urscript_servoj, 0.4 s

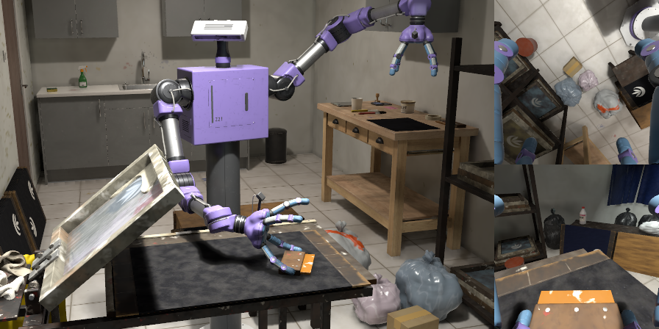R joints 21 2 72 97 -62 71, 767 -66 109, 62 78 -12, 50 -51 -70, 195, tips 0 -124 170, 123 0 171, -1 122 171, -122 2 171. L joints 1 131 71 -98 130 -151, 432 662 578, 0 0 -100, 0 -100 0, 195, tips 0 110 179, 110 0 179, 0 -110 179, -110 0 179. Camera 2273 -980 795, -87 42 -25, 44 90 -1
servoj([0.3628, 0.0285, 1.2613, 1.6899, -1.0796, 1.2367]) # right
rq_move(0) # right
set_thumb([0.000, -0.124, 0.170]) # right
set_index([0.123, 0.000, 0.171]) # right
set_middle([-0.001, 0.122, 0.171]) # right
set_ring([-0.122, 0.002, 0.171]) # right
servoj([0.0176, 2.2807, 1.2407, -1.7076, 2.2615, -2.6415]) # left
rq_move(0) # left
set_thumb([0.000, 0.110, 0.179]) # left
set_index([0.110, 0.000, 0.179]) # left
set_middle([0.000, -0.110, 0.179]) # left
set_ring([-0.110, 0.000, 0.179]) # left

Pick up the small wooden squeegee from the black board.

servoj([0.3600, 0.0314, 1.2703, 1.6872, -1.0846, 1.2522]) # right
set_thumb([0.000, -0.133, 0.162]) # right
set_index([0.133, 0.000, 0.164]) # right
set_middle([-0.011, 0.137, 0.159]) # right
set_ring([-0.138, 0.011, 0.159]) # right
servoj([0.0166, 2.2817, 1.2407, -1.7068, 2.2609, -2.6411]) # left
